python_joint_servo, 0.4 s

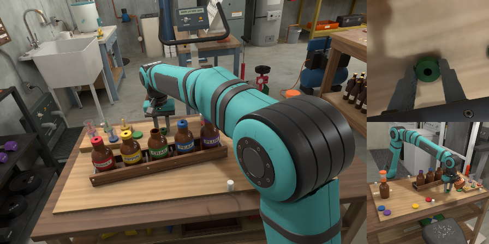R joints -36 15 88 0 77 26, 661 436 38, 0 0 -100, -18 98 0, 30. Camera -32 201 553, 81 18 -56, 15 -98 -8
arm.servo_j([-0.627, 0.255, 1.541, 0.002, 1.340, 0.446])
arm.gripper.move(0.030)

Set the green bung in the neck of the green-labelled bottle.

arm.servo_j([-0.629, 0.249, 1.526, -0.001, 1.363, 0.444])
arm.gripper.move(0.021)
